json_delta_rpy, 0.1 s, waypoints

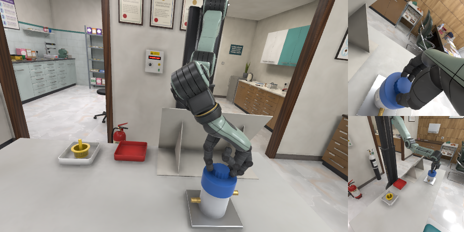R 695 -58 163, 0 0 -100, 13 99 0, 42, tips 19 24 149, 32 85 150, 8 86 150, -14 51 67. Base. Camera 1063 -243 445, -93 9 -35, 5 99 10

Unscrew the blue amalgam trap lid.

{"arm": {"position": {"x": 0.0, "y": -0.2, "z": -0.1}, "rotation": {"roll": 0.0, "pitch": 0.0, "yaw": -7.3}, "grip": 0.38, "thumb": {"thumb_x": 1.0, "thumb_y": -1.3, "thumb_z": 0.0}, "index": {"index_x": 0.1, "index_y": 2.4, "index_z": 0.0}, "middle": {"middle_x": 0.0, "middle_y": 2.2, "middle_z": 0.0}, "ring": {"ring_x": 0.0, "ring_y": 0.0, "ring_z": -0.1}}}
